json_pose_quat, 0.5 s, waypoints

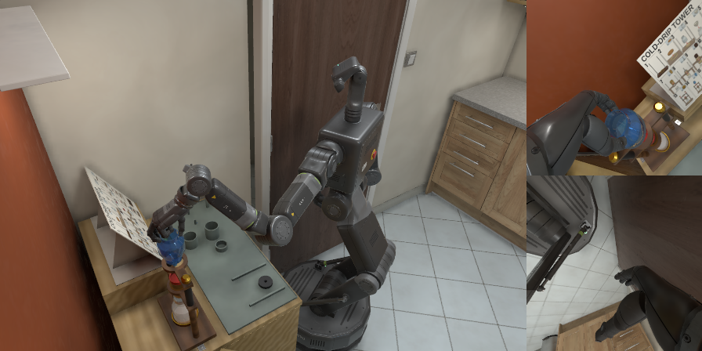R 91 -196 717, -81 -41 -42, 54 -26 -80, 96, tips 15 -12 123, 21 106 124, 4 106 125, -13 107 122, -28 104 102. L 260 749 1211, 0 0 -100, -66 -76 -1, 48, tips 15 -16 124, 24 -79 126, 5 -78 125, -10 -43 56, -22 -42 51. Base. Camera -422 1314 2055, 42 -68 -59, -85 -53 0
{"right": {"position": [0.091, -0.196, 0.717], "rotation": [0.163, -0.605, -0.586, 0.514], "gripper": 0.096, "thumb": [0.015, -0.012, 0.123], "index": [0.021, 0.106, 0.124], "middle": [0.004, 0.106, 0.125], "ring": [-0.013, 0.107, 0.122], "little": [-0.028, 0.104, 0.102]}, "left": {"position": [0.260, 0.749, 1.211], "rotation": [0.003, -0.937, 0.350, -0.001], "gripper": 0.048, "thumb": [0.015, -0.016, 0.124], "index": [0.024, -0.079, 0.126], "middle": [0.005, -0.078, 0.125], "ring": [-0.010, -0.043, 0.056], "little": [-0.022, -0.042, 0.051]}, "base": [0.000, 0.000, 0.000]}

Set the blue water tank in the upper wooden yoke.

{"left": {"position": [0.259, 0.748, 1.184], "rotation": [0.003, -0.937, 0.350, 0.000], "gripper": 0.034, "thumb": [0.017, -0.041, 0.119], "index": [0.023, -0.065, 0.123], "middle": [0.006, -0.065, 0.122], "ring": [-0.010, -0.043, 0.055], "little": [-0.021, -0.042, 0.051]}}
